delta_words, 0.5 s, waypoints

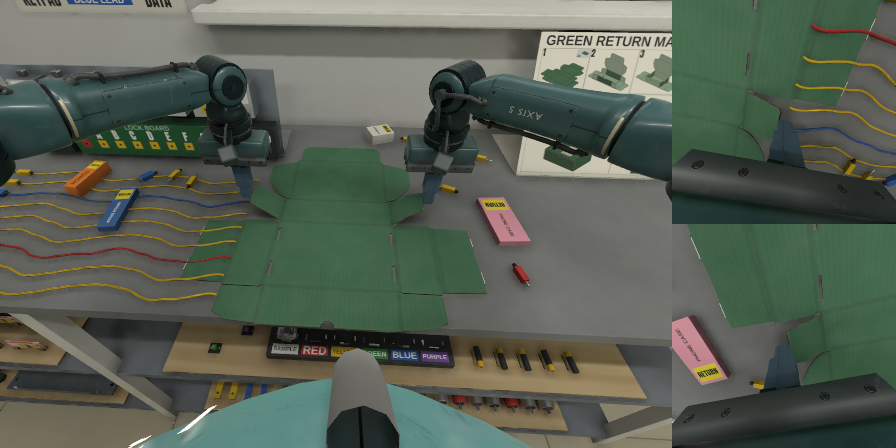R 178 388 456, 1 100 1, -100 1 5, 0. L -176 388 475, -1 100 0, -100 -1 5, 0. Base. Head 3 46. Camera 446, 0 71 70, 100 0 0

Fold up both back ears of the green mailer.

R left 62 up 11 away 3 tipleft 1 L right 61 up 11 near 3 tipright 1 open 1 B500500500
